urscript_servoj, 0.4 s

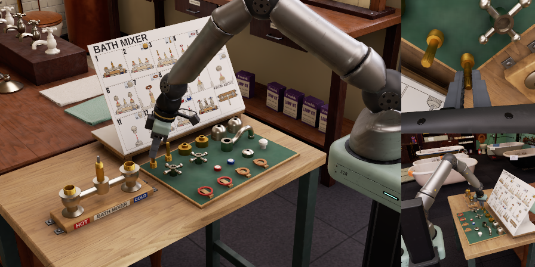R joints 49 49 -9 94 30 23 -40, 410 -503 881, 24 -19 -95, 64 77 0, 10. Torso joints 583. Base. Camera 1186 677 1680, -56 -69 -47, -77 64 -1
servoj([0.8597, 0.8516, -0.1494, 1.6436, 0.5151, 0.3930, -0.7008])
rq_move(232)
set_torso([0.583])
set_base([0.000, 0.000, 0.0000])

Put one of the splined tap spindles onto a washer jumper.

servoj([0.8380, 0.8264, -0.1692, 1.6407, 0.5048, 0.4222, -0.6767])
rq_move(255)
